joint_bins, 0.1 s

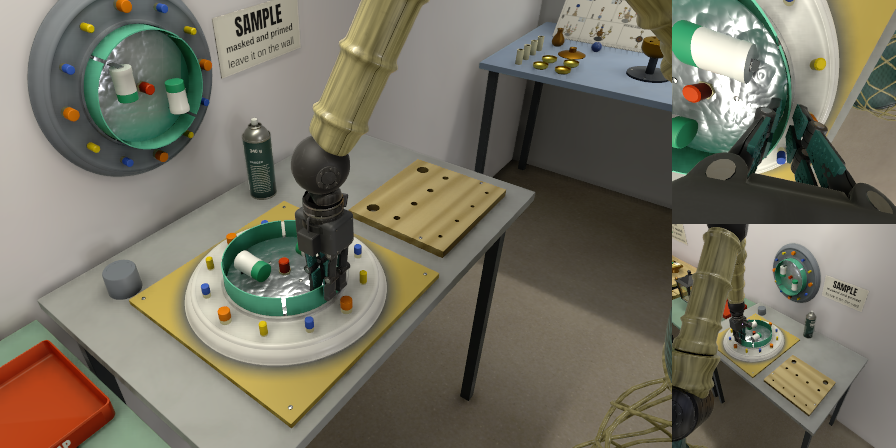R joints 137 5 9 114 -22 -27 -34, 672 -183 69, -1 0 -100, -84 55 1, 18. Torso joints 630. Base. Camera 577 494 691, 9 -80 -59, -100 -9 -3

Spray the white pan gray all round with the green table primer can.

133 129 129 128 129 123 127 41 128 128 128 128
